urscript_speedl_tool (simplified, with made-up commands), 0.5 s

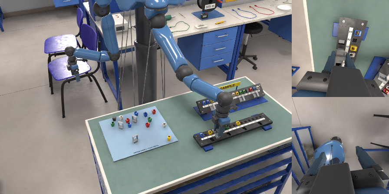R -572 1155 1724, 0 100 0, -53 0 85, 94. L 366 1058 1022, 0 100 0, -32 0 95, 31. Base. Camera 1148, -2 62 78, 100 3 0

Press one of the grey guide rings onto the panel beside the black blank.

right: speedl(in_tool([0.000, 0.000, 0.000, 0.00, 0.00, 0.00]), a=5)
right: rq_move(0)
left: speedl(in_tool([-0.142, 0.009, -0.001, 0.00, 0.00, -0.09]), a=5)
left: rq_move(255)
set_base([0.000, 0.000, 0.000])
